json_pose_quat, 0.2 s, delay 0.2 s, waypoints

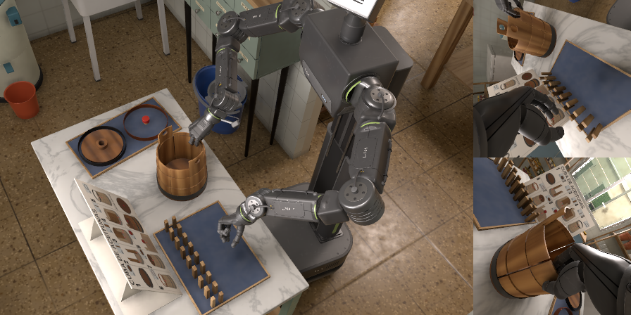R 474 -138 165, 14 -21 -97, 91 41 4, 6, tips 11 28 104, 19 46 106, 5 47 105, -9 36 47, -18 36 43. L 525 297 231, 37 49 -79, -33 86 38, 21, tips 13 -22 104, 20 -56 106, 5 -56 105, -9 -34 55, -18 -33 50. Base. Camera 836 906 1637, -26 -52 -82, -92 38 6
{"right": {"position": [0.474, -0.138, 0.165], "rotation": [0.116, 0.541, 0.832, -0.051], "gripper": 0.006, "thumb": [0.011, 0.028, 0.104], "index": [0.019, 0.046, 0.106], "middle": [0.005, 0.047, 0.105], "ring": [-0.009, 0.036, 0.047], "little": [-0.018, 0.036, 0.043]}, "left": {"position": [0.525, 0.297, 0.231], "rotation": [0.225, -0.120, 0.938, 0.233], "gripper": 0.021, "thumb": [0.013, -0.022, 0.104], "index": [0.020, -0.056, 0.106], "middle": [0.005, -0.056, 0.105], "ring": [-0.009, -0.034, 0.055], "little": [-0.018, -0.033, 0.050]}, "base": [0.000, 0.000, 0.000]}

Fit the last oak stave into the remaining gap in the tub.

{"right": {"position": [0.474, -0.139, 0.164], "rotation": [0.113, 0.542, 0.831, -0.052], "gripper": 0.024, "thumb": [0.013, 0.018, 0.104], "index": [0.019, 0.059, 0.106], "middle": [0.005, 0.059, 0.105], "ring": [-0.009, 0.035, 0.050], "little": [-0.018, 0.034, 0.045]}, "left": {"position": [0.552, 0.219, 0.262], "rotation": [0.163, -0.335, 0.905, 0.208], "gripper": 0.022, "thumb": [0.013, -0.022, 0.105], "little": [-0.017, -0.033, 0.049]}}
